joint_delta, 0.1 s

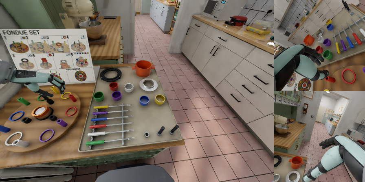R joints 141 90 -54 107 140 -122 124, 397 -222 497, 35 41 -84, 92 -33 22, 81, tips 13 -10 103, 18 89 104, 3 90 105. L joints 44 93 -13 117 138 -75 -7, 453 271 148, 6 -5 -100, -43 90 -7, 23, tips 13 -21 104, 20 -57 105, 5 -57 105. Torso joints 167. Base. Head -6 36. Camera 196 -9 427, 65 -9 -76, -11 -99 3

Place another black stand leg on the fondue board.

R500500500500500501499500i500500500 L594450442564465485581499t500500500i500500500m500500500 B500500500
